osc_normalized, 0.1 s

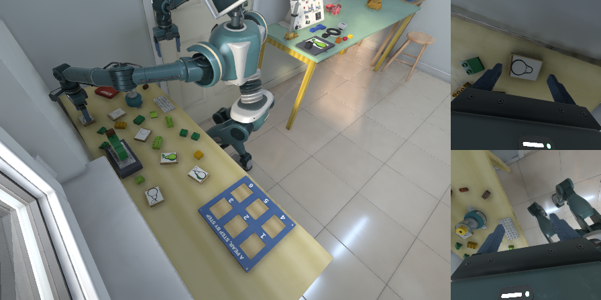R 336 119 208, 0 0 -100, -41 -91 1, 94. L 494 580 48, 2 7 -100, 97 -24 1, 94. Base. Camera -477 918 798, 31 -55 -78, -84 -53 5

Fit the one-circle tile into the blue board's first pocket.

[0.000, 0.000, 0.000, 0.000, 0.000, 0.000, -0.71, 0.001, -0.002, -0.049, 0.000, 0.000, 0.000, -0.71, 0.000, 0.000, 0.000]
